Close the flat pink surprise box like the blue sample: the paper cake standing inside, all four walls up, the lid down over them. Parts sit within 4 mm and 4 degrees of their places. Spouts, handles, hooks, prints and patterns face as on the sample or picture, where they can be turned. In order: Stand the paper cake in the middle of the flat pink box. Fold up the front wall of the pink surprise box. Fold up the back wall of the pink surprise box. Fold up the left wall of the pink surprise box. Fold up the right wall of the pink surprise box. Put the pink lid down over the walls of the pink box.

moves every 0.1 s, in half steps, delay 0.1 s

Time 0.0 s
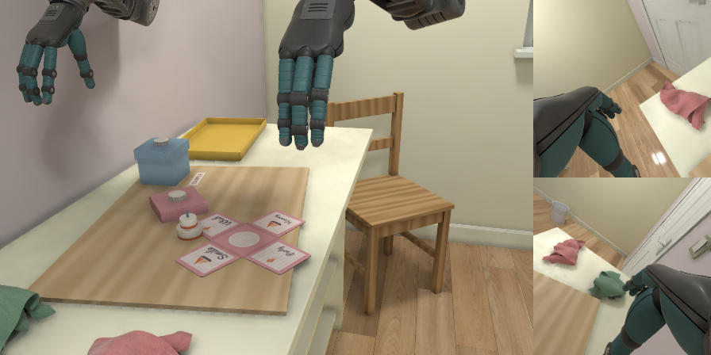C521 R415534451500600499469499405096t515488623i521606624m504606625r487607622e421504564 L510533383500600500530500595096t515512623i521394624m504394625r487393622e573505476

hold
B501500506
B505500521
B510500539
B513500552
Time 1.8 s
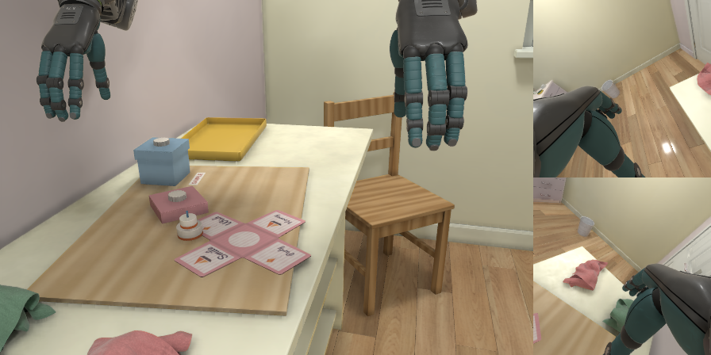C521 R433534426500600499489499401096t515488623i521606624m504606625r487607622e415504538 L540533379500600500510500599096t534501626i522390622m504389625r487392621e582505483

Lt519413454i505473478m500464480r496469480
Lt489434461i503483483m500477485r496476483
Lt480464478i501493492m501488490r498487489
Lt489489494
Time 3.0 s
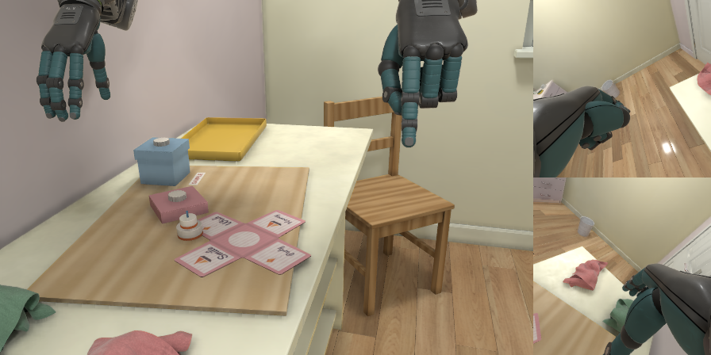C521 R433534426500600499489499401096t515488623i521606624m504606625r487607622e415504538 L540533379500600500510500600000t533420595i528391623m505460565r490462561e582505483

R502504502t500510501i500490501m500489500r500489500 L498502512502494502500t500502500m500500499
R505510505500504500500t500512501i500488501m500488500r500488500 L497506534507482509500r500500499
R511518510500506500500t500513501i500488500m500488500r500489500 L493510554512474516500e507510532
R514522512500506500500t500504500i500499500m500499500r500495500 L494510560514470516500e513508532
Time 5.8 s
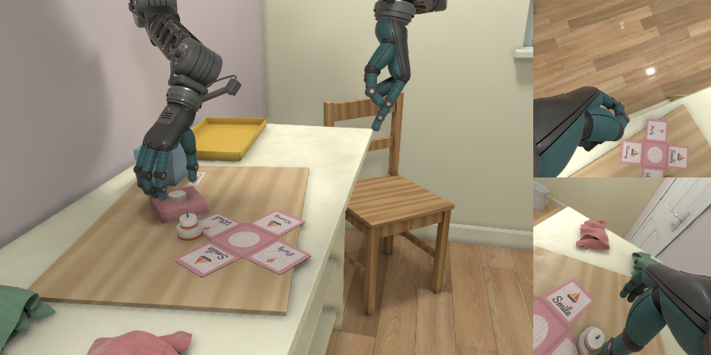C521 R458580448500600499446500416072t515504625i521590626m504591625r488591622e435506550 L536542449422562490437423514000t533422594i528394624m505460564r490462559e590502544

R511530510500510500500e496504485 L509516542512470516500e506472554
R507530507500508500500e504504488 L511520542512470516500e510470550
R507528505500506500500e508504491 L511526534512472516500e505474541
R505524505502506500500e504504488 L507532517512474516500e509484520
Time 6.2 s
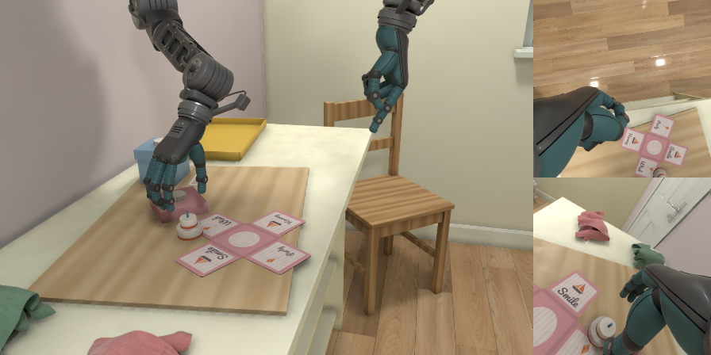C521 R460587451500600499440500420072t515504625i521590626m504591625r488591622e435507548 L538546458419554478446416493000t533422594i528394624m505460564r490462559e591496555

R500518500e498502488 L506530503508480511500e514494502
R498510500500502500500e497500493 L504516499
R498502500
hold
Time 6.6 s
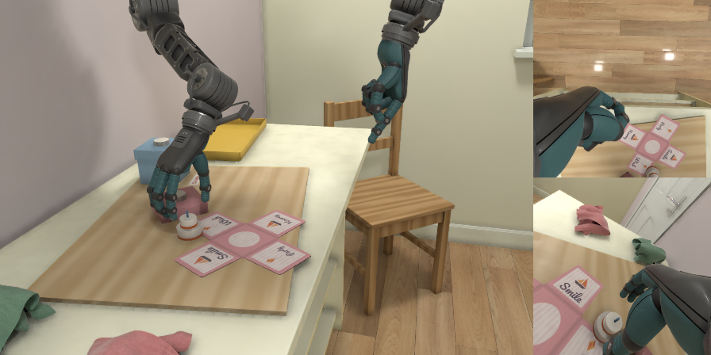C521 R461590451500600500438500421072t515504625i521590626m504591625r488591622e435508546 L539551459418550471453413483000t533422594i528394624m505460564r490462559e593495555

hold
R500520500
R500540502e495504481
R500546500e484506471
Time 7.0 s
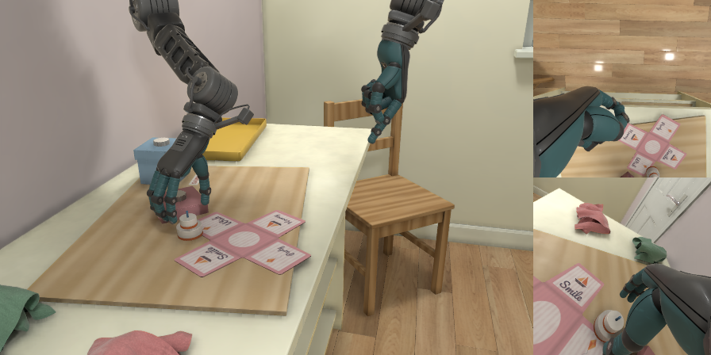C521 R461594451500600500439500421072t515504625i521590626m504591625r488591622e435508544 L539551459418550471453413483000t533422594i528394624m505460564r490462559e593495555

R496542499e490506474
R500530500e501504484
R502518500
R500510500
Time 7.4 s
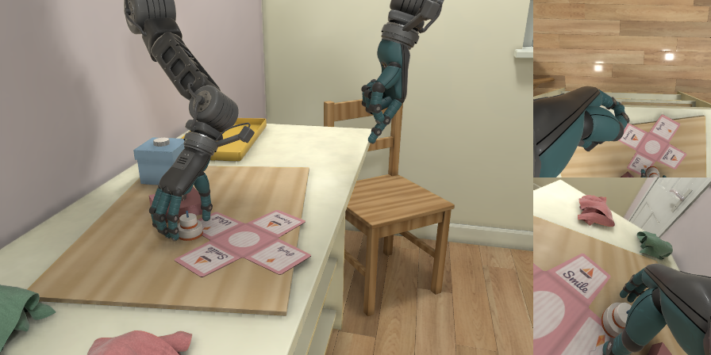C521 R461601451500600500439500421072t515504625i521590626m504591625r488591622e434509540 L539550459418550471453413483000t533422594i528394624m505460564r490462559e593495555

hold
hold
hold
Rt500510500i500490500m500488500r500488500
hold
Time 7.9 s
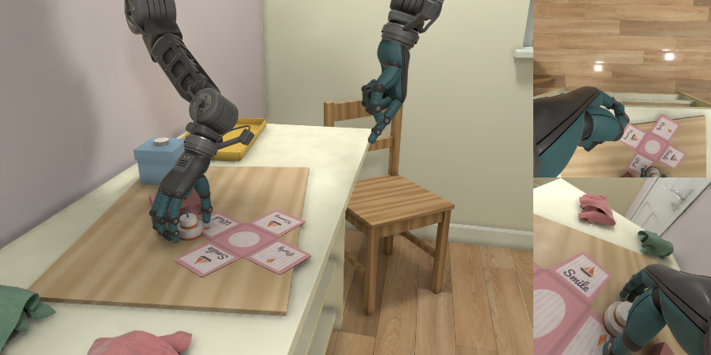C521 R461601451500600500439500421067t515506625i521588626m504588625r488588622e434509540 L539551459418550471453413483000t533422594i528394624m505460564r490462559e593495555

Rt500509500i500490500m500488500r500488500
Rt500509500m500495500r500495500
Rt500502500i500495500m500496500r500496500
Rt500502500i500496500
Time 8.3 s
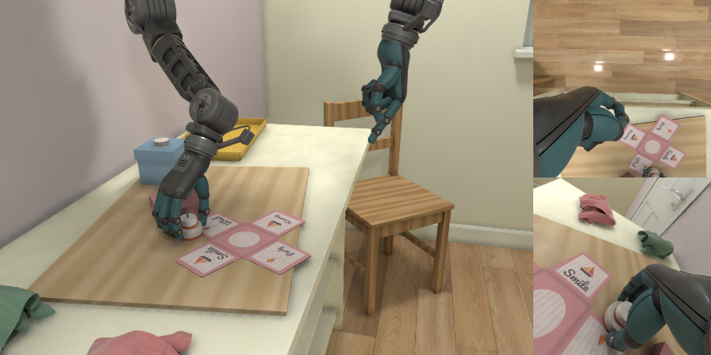C521 R461601451500600500439500421045t515517625i521577626m504577626r488577622e434509540 L539551459418550471453413483000t533422594i528394624m505460564r490462559e593495555

Rt500500499i500498499r500494500
Rt500506499i500497499
Rt500510498i500496499m500498499r500497500
Rt501511499i500495500m500497499
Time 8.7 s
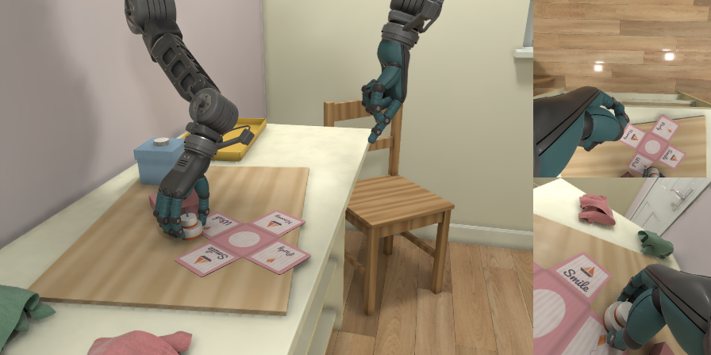C521 R461601451500600500439500421042t515518624i521575625m504576625r488571622e434509540 L539551459418550471453413483000t533422594i528394624m505460564r490462559e593495555

Rt501511499i500493499m500495499r500498500
Rt501509499m500494499
R502492500t500508499r500498500
R502478500500498500500t500506499i500496499m500497499
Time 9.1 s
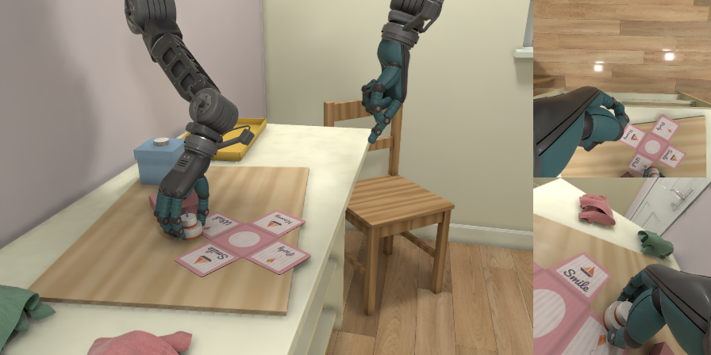C521 R461601451500600500439500421041t515519624i521574625m504574625r488569622e434509540 L539551459418550471453413483000t533422594i528394624m505460564r490462559e593495555

R515470496500494500500t500505500i500497500m500498500
R534474491500492500500t500504500i500498500
R559482485500490500500t500503500e510506477
R574490482500488500500e513508459
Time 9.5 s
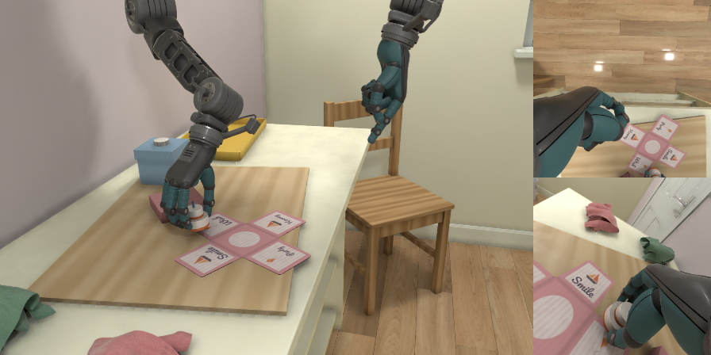C521 R468595449500600500443500418042t515517625i521574625m504574626r488569622e435509540 L539551459418550471453413483000t533422594i528394624m505460564r490462559e593495555

R578498480500488500500t500502499i500498500e525508459
R578502482500488500500i500499500e538508466
R565508486500490500500m500499500
R544516489500492500500
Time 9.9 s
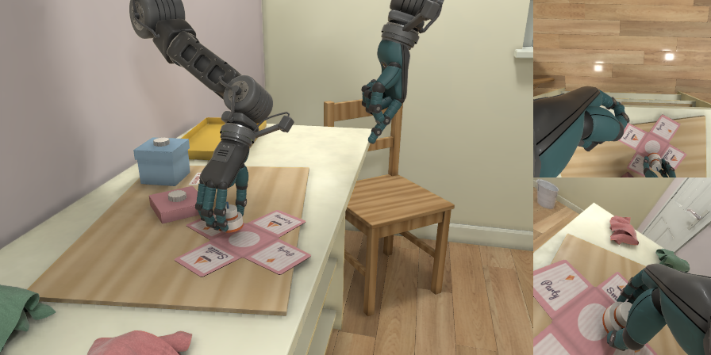C521 R483596445500600500450500413043t515517624i521574625m504574626r488569622e442511532 L539551459418550471453413483000t533422594i528394624m505460564r490462559e593495555

R525518494500494500500t501505500i499498500
Rt501506500i499497500m500498499
Rm500497499r500499500
R500500500t500505499
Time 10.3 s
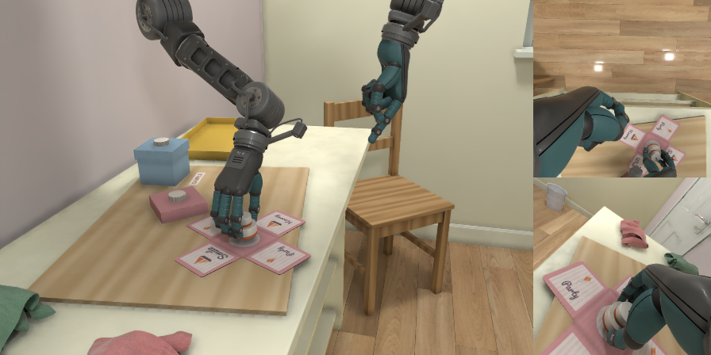C521 R487598444500600500452500412042t516517625i521574626m504574625r488569622e444511530 L539551459418550471453413483000t533422594i528394624m505460564r490462559e593495555

Rt500503499i500498499
R500504498m500498500
R500510498498500502500t499502500i500499500
R500514498497500504500t500506500i500498500
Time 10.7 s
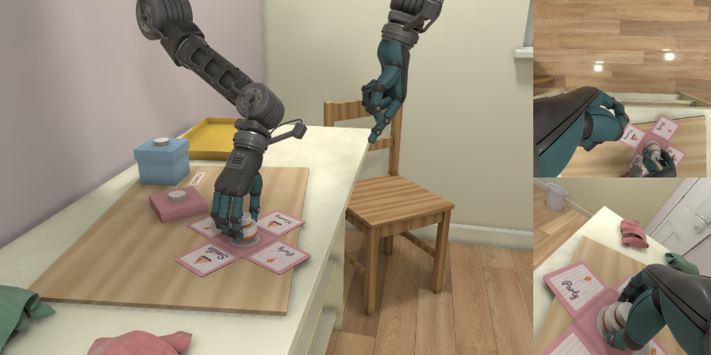C521 R487599444499600499452499412043t515517624i521574625m504574626r488568622e444511529 L539551459418550471453413483000t533422594i528394624m505460564r490462559e593495555

R502514500497500504500t500507500i500497500m501498499
R500508500m501497499
Rt500505500
Rt500503499m500497499
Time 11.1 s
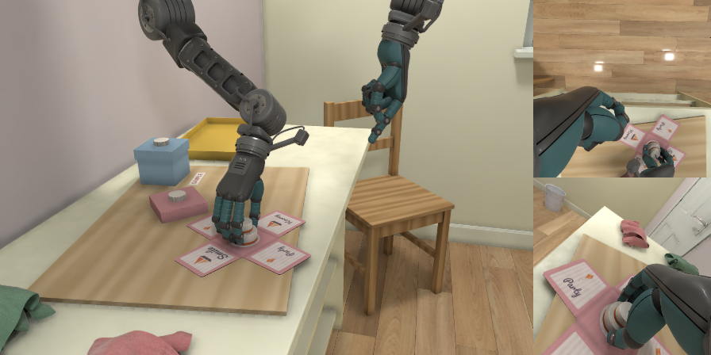C521 R487601444497600498453497412042t515517625i521574626m504574626r488568622e446511528 L539551459418550471453413483000t533422594i528394624m505460564r490462559e593495555

Ri500498499m500498499
Ri500499500
Rt500502500m500499500
Rt500500501i500500501m500500501
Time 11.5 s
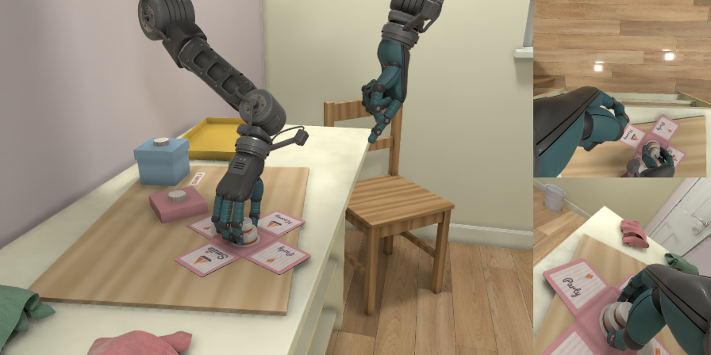C521 R487601444498600498453497412043t515517624i521574626m504574625r488568622e446511528 L539551459418550471453413483000t533422594i528394624m505460564r490462559e593495555

Rt500498500i500502500m500502500r500502500
Rt500496500i500504500m500504500r500505500
Rt500490500i500511500m500511500r500512500
Rt500489500i500513500m500513500r500519500
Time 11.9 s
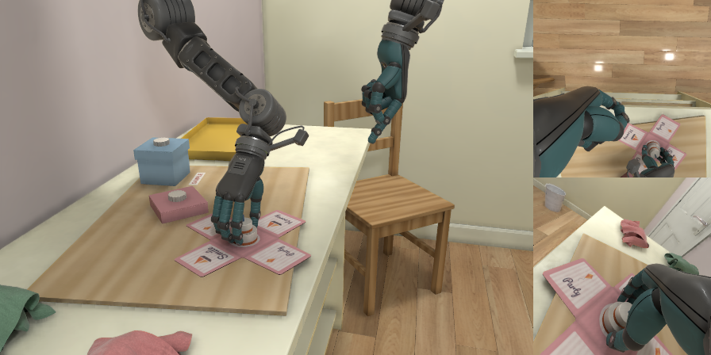C521 R487601444498600498453497412053t515512625i521579626m504579626r488574622e446511528 L539551459418550471453413483000t533422594i528394624m505460564r490462559e593495555

Rr500516500
Rt500497500
hold
hold
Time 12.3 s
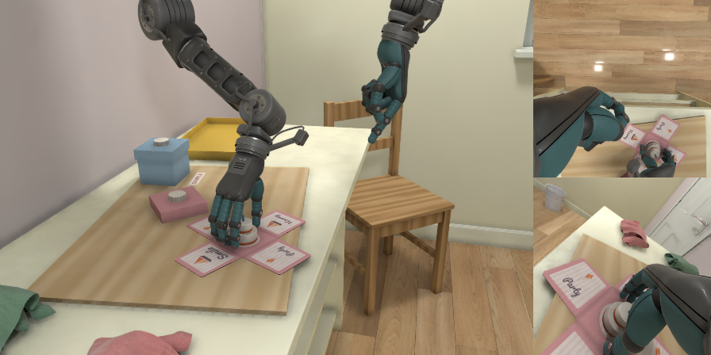C521 R487601444497600498453497412070t515504625i521589626m504589625r488589622e446511528 L539551459418550471453413483000t533422594i528394624m505460564r490462559e593495555

R500494500 L494504501
R500482500 L485512504
R500466500 L476520508
R500446500 L470524509e494502499
R498442498505504495500 L466526511e508502491
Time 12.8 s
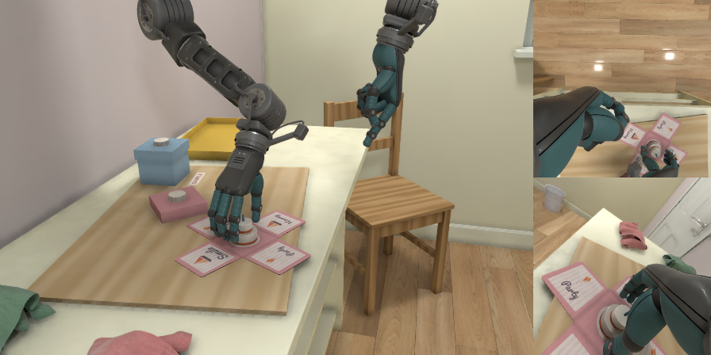C521 R487596444498600498453497412070t515504625i521589626m504589625r488590622e444511531 L536554460418550471453413483000t533422594i528394624m505460564r490462559e591496556

R495456491512512486500e477500494 L462530512e508504489
R490470484518518477500e464500470 L459534514e491506494
R483478481520520475500e456498456 L455534513e485508495
R479486482522520475500e455494454 L455536515e498508486
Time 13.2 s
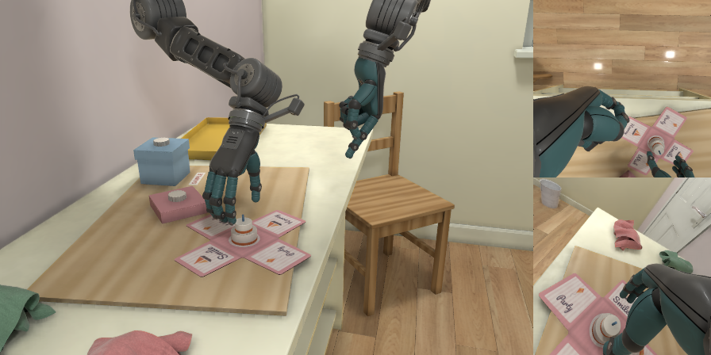C521 R486587442510599507445511417070t515504625i521589626m504589625r488590622e437511527 L527560462418550471453413483000t533422594i528394624m505460564r490462559e590497554

R479490480522520475500e468496462 L457536515e498510486
R479490478522520475500 L457536515e485510490
R477490480522520475500 L455536515e492512485
R475490478522520475500 L457536513e497512479
